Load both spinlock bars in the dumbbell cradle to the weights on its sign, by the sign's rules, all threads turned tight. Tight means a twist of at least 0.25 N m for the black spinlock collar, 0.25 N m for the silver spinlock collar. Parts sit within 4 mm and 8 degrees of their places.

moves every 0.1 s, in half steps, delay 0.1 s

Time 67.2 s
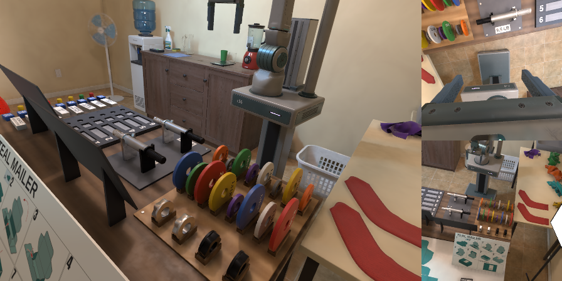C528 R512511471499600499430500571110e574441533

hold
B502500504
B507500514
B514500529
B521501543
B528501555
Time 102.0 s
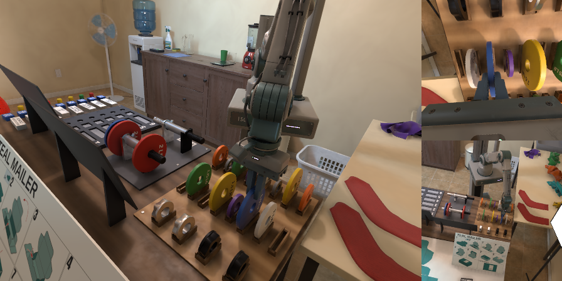C528 R533593362500600501423500563010e554474422

R491410506
R482392512
R466394522
R450408534
R433430546
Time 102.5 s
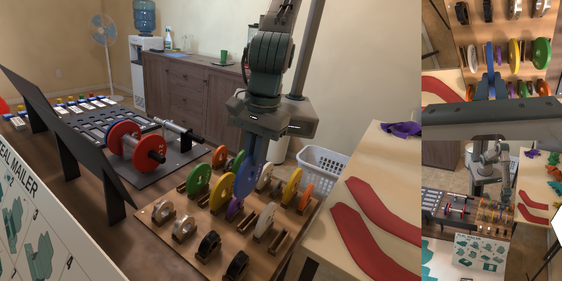C528 R528569365500600500423500563010e554464433

R422450553
R415470558
R411484559
R411494559
R411504559
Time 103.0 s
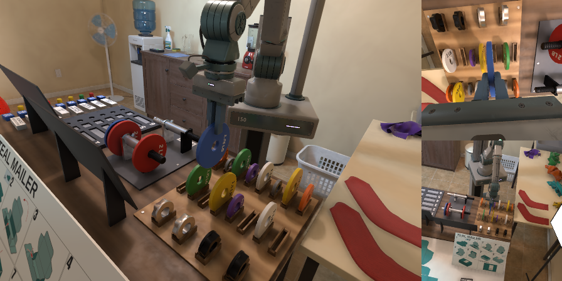C528 R505560380500600500423500563010e546457444

R413516559
R417528558
R424544554
R433558546500500500500e457526481
R446576535
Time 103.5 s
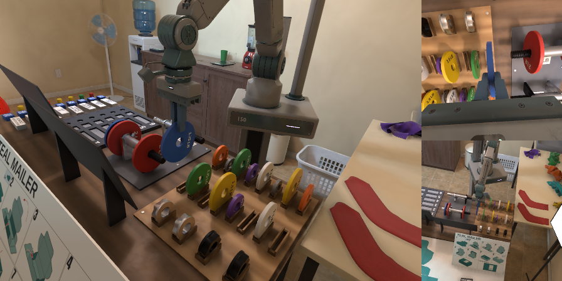C528 R482570395500600500423500563010e535459445

R465586525
R483576514
R495556505
R502526500
R502504500
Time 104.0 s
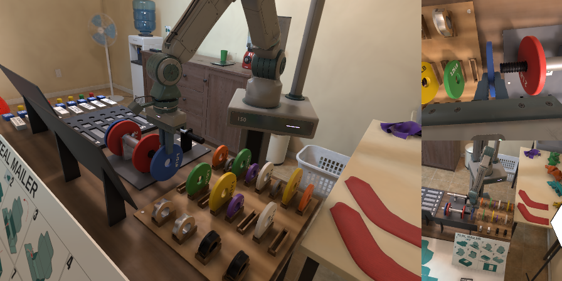C528 R475590399500600501423500563010e525468438

hold
hold
R492494508
R483492516
R478492521
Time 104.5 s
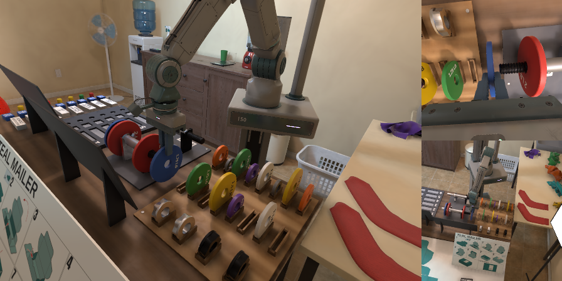C528 R474590400500600501423499563010e524469438

R480494519
R480496519
R478496519
R474494522
R474494522
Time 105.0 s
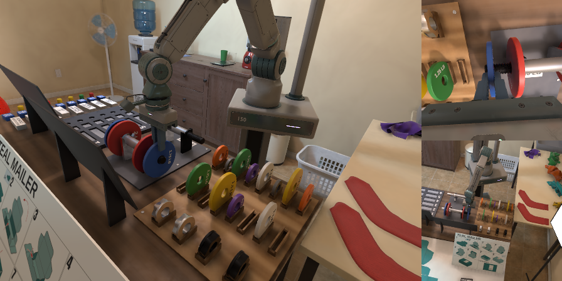C528 R468590405500600501423500563010e520469440

R480494519
R487494513
R494494508
hold
hold
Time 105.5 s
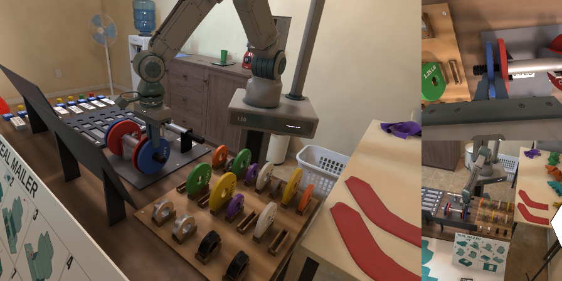C528 R463590409500600501423499563010e517470442

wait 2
R500500500500500500510
R500500500500500500506
R500498500
hold
R502496500
